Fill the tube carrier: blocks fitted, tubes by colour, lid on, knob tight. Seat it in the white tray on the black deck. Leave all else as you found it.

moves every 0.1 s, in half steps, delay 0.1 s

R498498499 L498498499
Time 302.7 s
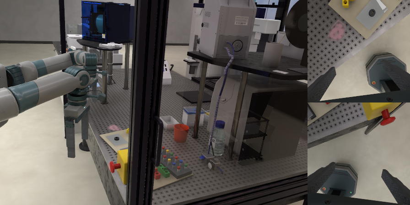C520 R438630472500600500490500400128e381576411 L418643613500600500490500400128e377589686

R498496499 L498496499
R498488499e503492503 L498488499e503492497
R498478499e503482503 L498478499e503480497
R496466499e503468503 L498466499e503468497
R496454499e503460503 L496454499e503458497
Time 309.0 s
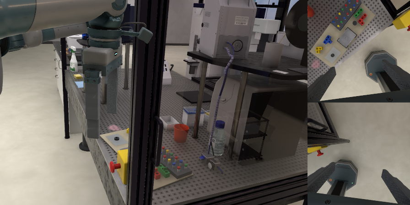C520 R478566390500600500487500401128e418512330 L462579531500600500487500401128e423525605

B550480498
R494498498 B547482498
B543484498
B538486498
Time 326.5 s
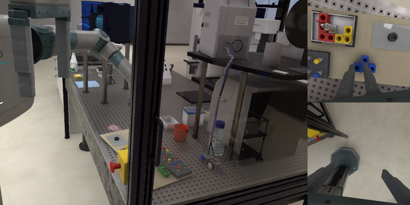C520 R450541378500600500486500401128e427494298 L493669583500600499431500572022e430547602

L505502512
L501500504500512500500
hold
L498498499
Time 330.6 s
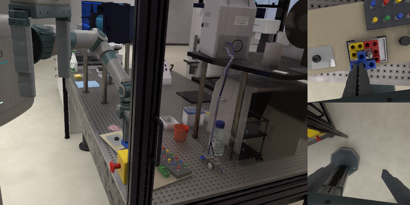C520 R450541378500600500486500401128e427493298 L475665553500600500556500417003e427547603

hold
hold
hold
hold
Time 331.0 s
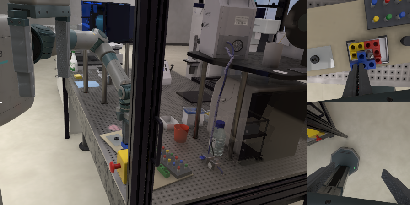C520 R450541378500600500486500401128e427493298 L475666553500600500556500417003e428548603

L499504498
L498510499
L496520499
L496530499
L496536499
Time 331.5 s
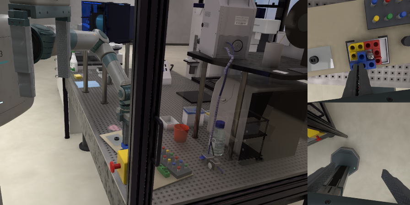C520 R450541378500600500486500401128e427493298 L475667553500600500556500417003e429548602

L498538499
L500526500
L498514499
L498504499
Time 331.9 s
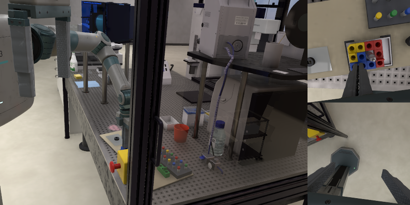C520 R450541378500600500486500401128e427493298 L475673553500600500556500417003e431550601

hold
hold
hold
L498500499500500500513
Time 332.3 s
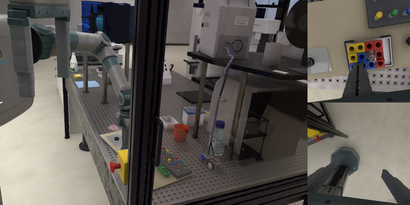C520 R450541377500600500486500401128e427493298 L475673553500600500556500417003e432551601

L498490499
L498444499
L501396496
L515394484
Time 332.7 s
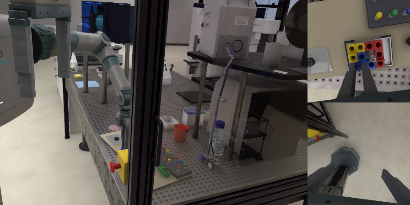C520 R450541378500600500486500401128e427494298 L475672553500600500556500417016e431550601

L536422465500502500500
L566464440499504502500
L593496419499506502506e616518453
L615516403500506500500e646528431
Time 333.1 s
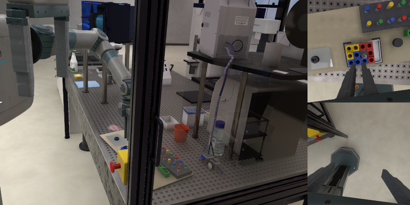C520 R449540378500600500486500401128e427494298 L481659548500600500556500417016e434548600

L628528394500506500500e654530417
L631532391501506498500e651532405
L629532388501506498500
L627532390501506498500
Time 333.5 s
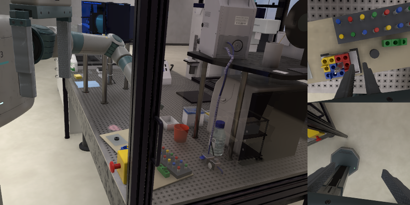C520 R450541378500600500486500401128e427494298 L499663534499600500553500415022e452552591

L621530394501506498500
L602528409
L582520428499504498500
L551512455
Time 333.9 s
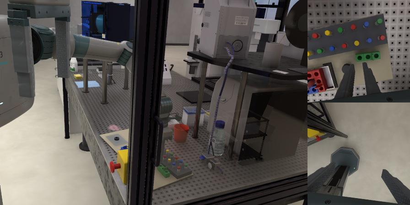C520 R450541377500600500486500401128e427494298 L518668518499600501550501414022e471557574

hold
hold
hold
hold
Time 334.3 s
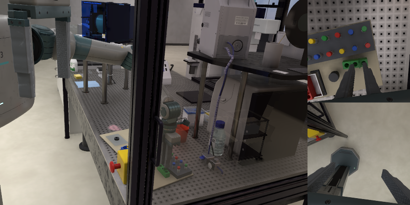C520 R450541377500600500486500401128e427494298 L524670512500600500550500413022e476559568

hold
L501516498e511508484
L501532496e512514481
L499532498
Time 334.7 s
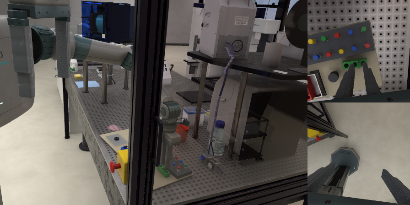C520 R450541377500600500486500401128e427494298 L524670512500600500550500413022e476560568

L499522498500502500478
L498508499
hold
L498502499500500500500
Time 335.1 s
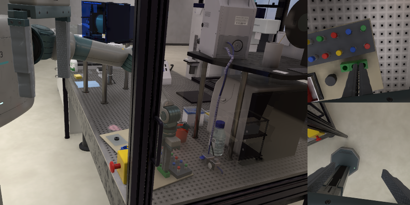C520 R450541377500600500486500401128e427493298 L525674512500600500549500413003e477561566

L498496501
L498460501
L495424503500504500500
L482414511500520500500
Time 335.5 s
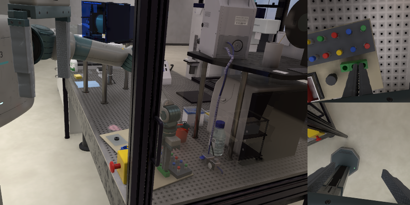C520 R450541377500600500486500401128e427494298 L525672512500600500549500413003e477561567

L461434526500542500500
L434460545500574500500e457466554
L413480562502602501500e444472563
L394488575502626501500e428470572
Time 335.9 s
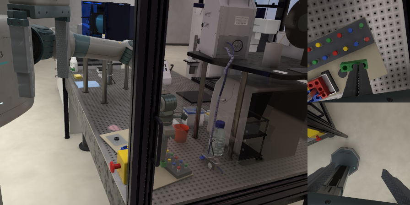C520 R450541377500600500486500401128e427493298 L519662516501600500526500403003e472555573

L384492582502638501500e414472579
L381492583502640501500e406474578
L385494578501636502500e405476572
L399500566501616502500e418484557
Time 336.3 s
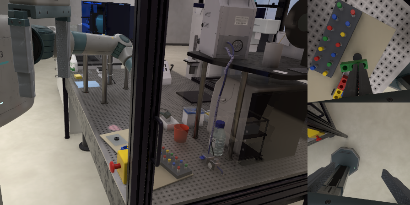C520 R450541378500600500486500401128e427494298 L502661529501600500456500410003e459550586

L422508552501592502500e438492540
L451520531500560500500e467500519
L472530517
L488526507
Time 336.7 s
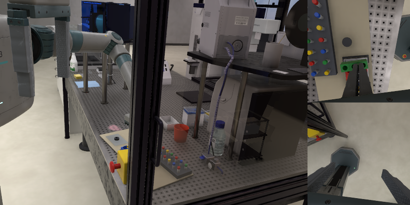C520 R450541378500600500486500401128e427494298 L490663537500600500418500442003e448548594

hold
hold
hold
hold
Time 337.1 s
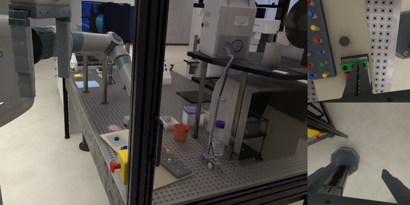C520 R450541377500600500486500401128e427494298 L490666537500600500417500444003e448549594

hold
L499504498
L501510498
L500522500
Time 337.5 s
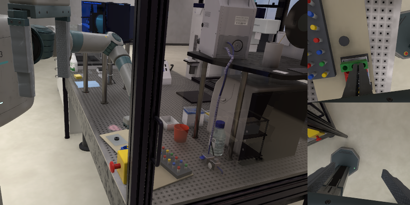C520 R450541378500600500486500401128e427494298 L490666537500600500417500444003e448549594

L498530499
L498536499
L498536499
L498528499
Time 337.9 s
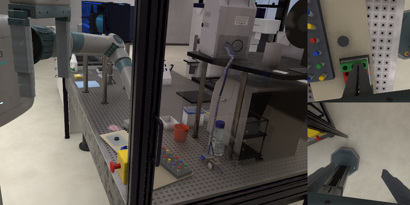C520 R450541378500600500486500401128e427494298 L490672538500600500417500444003e450552592

hold
hold
L499504498500500500500
hold
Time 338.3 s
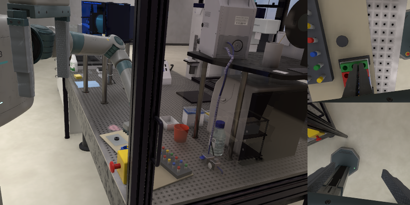C520 R450541377500600500486500401128e427494298 L490673538500600500417500444003e451552592

hold
L499502498500500500513
L499498498
L498482499
L499464502500498500500
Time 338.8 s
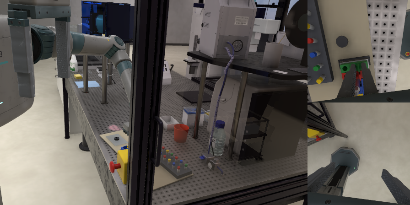C520 R450541377500600500486500401128e427494298 L490674537500600500417500444016e451553591

L517458511500486500500
L543462525500470500500
L581476543500446500500e520488489
L614486559500426500509e533494481
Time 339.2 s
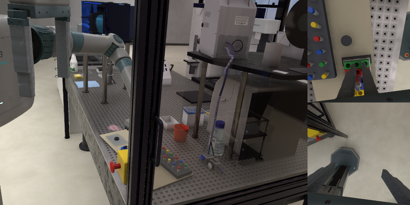C520 R450540377500600500486500401128e427494298 L493668540500600500423500437016e450550592

L636494570500412500500e547500470
L641498573500408500500e553508464
L622502566501418498500e551510463
L597508552501434498500
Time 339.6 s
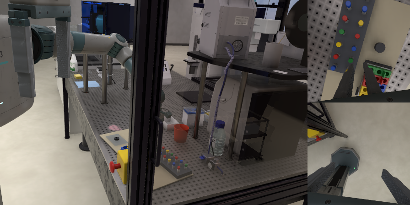C520 R450541377500600500486500401128e427494298 L511667549499600500453499412025e455550589

L561518535501458498500
L530528517
L510526507
hold
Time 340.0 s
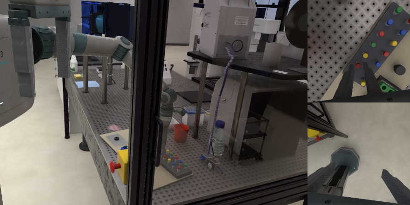C520 R450541378500600500486500401128e427493298 L524670555499600499480499402025e461553585

hold
hold
hold
L495498496
L493498496500500500475
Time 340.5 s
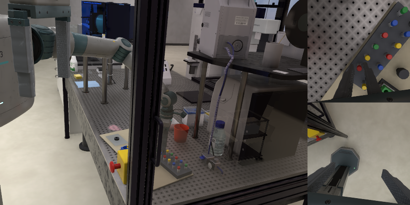C520 R450541378500600500486500401128e427493298 L524672556500600500481500402025e461554584

hold
hold
hold
L496490499
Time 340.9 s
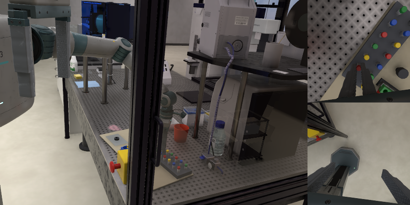C520 R450541378500600500486500401128e427494298 L524672555500600500481500402012e461554584

L496456499
L494420498500496500500
L478412498500484500500
L452430494500468500500
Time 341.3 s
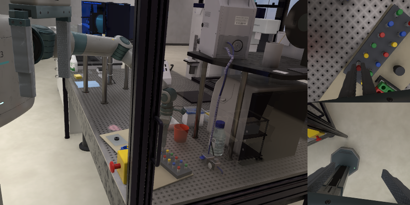C520 R450541378500600500486500401128e427494298 L524666555500600500482500402012e460552586

L417460492500446500500
L388480490500426500500e432480545
L370492488500412500500
L364498487499408502500
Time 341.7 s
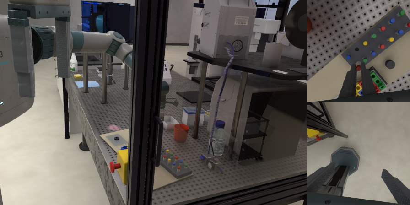C520 R450541378500600500486500401128e427494298 L509659554501600500517500401012e448547594

L378508489499418502500
L401516489498434501500
L435518493498458501500
L466514496
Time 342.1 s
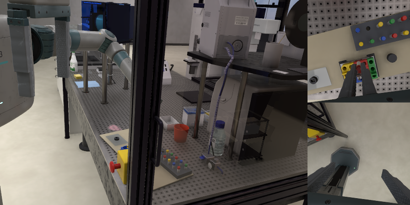C520 R450540378500600500486500401128e427494298 L493661553500600500551500414012e439547598

L486508498500490500500
hold
hold
hold
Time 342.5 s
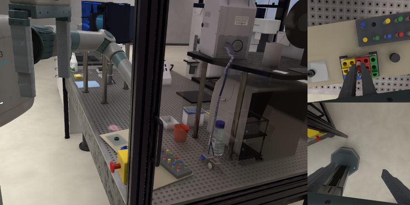C520 R450541378500600500486500401128e427494298 L491663553500600500557500417012e437547599

hold
hold
L499516498
L499536498
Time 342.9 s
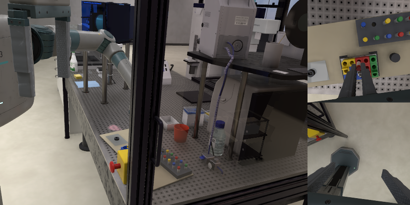C520 R450541378500600500486500401128e427494298 L491663553500600500557500418012e437547599

L499546498
L498542499
L498528499
hold
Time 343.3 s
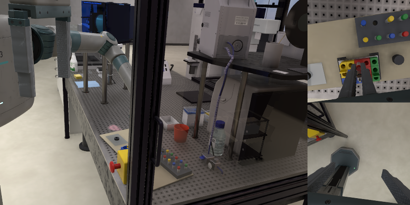C520 R450541378500600500486500401128e427494298 L491670553500600500557500418012e440550597

hold
hold
hold
hold
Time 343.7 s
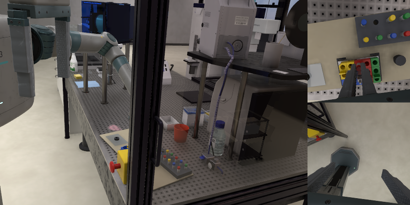C520 R450541377500600500486500401128e427494298 L491670553500600500557500418012e441550597

L498498499500500500510
L498492499500500500504
L498468499
L501444496
L517440491
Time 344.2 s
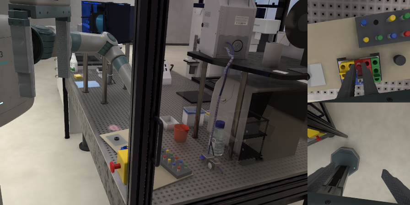C520 R450541378500600500486500401128e427494298 L491669553500600500557500418016e440550598

L536454484
L569482473e564498469
L595508462500500500509
L614524455
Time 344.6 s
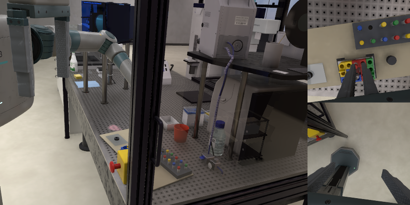C520 R450540378500600500486500401128e427494298 L496662551500600500557500418016e441548597

L620530454
L604526458
L581524466
L550528479
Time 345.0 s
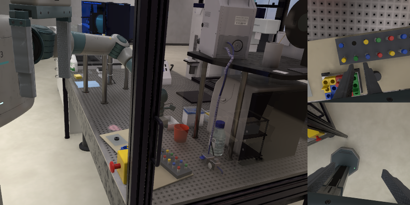C520 R450541377500600500486500401128e427494298 L514667544500600500556500417025e457551587

L524532488
L507526496e523512480
L501516498e514506488
hold
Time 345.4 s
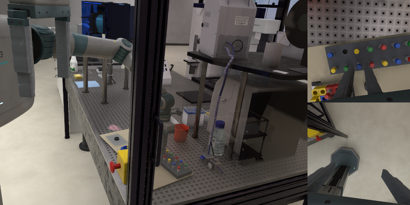C520 R450541377500600500486500401128e427493298 L520671542500600500557500418025e463555582

hold
hold
L498498499
L498498499500500500475
hold
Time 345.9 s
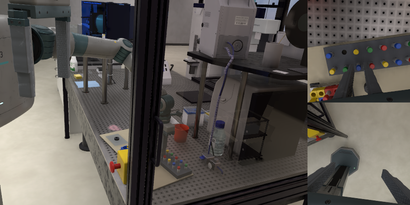C520 R450541377500600500486500401128e427494298 L520672542500600500556500417025e464554582

hold
hold
L498490499
L498456499
L494420500
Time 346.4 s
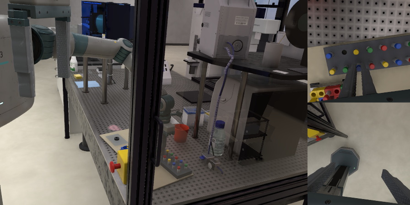C520 R450541377500600500486500401128e427494298 L520672542500600500556500417012e464554582

L473414500
L441428501
L400438506
L365440512e403466565
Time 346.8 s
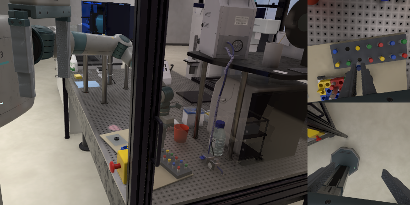C520 R450541377500600500486500401128e427494298 L517661542501600500556500417012e459549587

L342438513
L333442513
L351462510
L381490506
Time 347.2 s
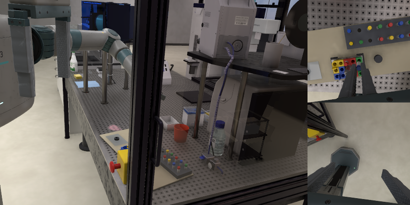C520 R450541378500600500486500401128e427494298 L496652544501600500556500417012e441545597

L424530504
L460564501
L484572499
L494562498
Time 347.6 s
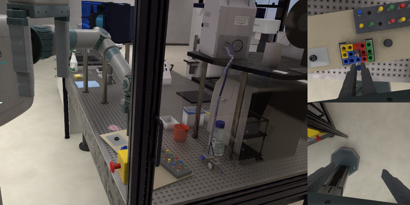C520 R450541377500600500486500401128e427494298 L481654546500600500556500417012e432545601

L496538499
hold
hold
hold
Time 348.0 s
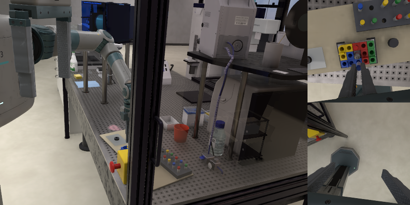C520 R450541378500600500486500401128e427494298 L480662545500600500556500417012e435548600

L498498499
hold
L498502499
L498516499
